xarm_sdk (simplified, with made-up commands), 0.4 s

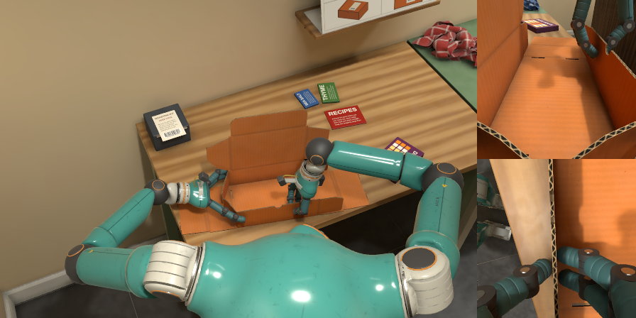R 417 -4 56, -5 20 -98, 96 27 0, 3, tips 0 -12 144, 12 8 146, -12 9 146. L 446 163 55, 24 -93 -28, -97 -25 -1, 126, tips 0 85 139, 12 -89 136, -12 -87 138. Base. Camera -506 47 1364, 64 7 -77, 9 -100 -2
right.set_servo_cartesian([416.8, -3.9, 55.5, 179.9, -12.0, 105.9])
right.set_gripper_position(22)
right.move_thumb(0.0, -11.9, 144.4)
right.move_index(11.5, 8.4, 146.2)
right.move_middle(-11.5, 8.5, 145.9)
left.set_servo_cartesian([446.2, 163.0, 55.3, -178.5, -73.6, -77.0])
left.set_gripper_position(850)
left.move_thumb(0.0, 85.4, 139.0)
left.move_index(11.5, -88.9, 136.5)
left.move_middle(-11.5, -87.4, 137.9)
base.move(0.0, 0.0, 0.0)

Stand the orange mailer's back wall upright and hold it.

right.set_servo_cartesian([456.9, -91.7, 51.0, 180.0, -42.0, 106.0])
right.set_gripper_position(383)
right.move_thumb(0.0, -37.7, 145.4)
right.move_index(11.5, 37.6, 147.2)
right.move_middle(-11.5, 37.5, 147.0)
left.set_servo_cartesian([446.0, 162.6, 54.3, -178.6, -73.5, -77.0])
left.move_thumb(0.0, 78.1, 142.4)
left.move_index(11.5, -84.9, 138.4)
left.move_middle(-11.5, -83.4, 139.9)
base.move(-0.1, 0.2, 0.0)
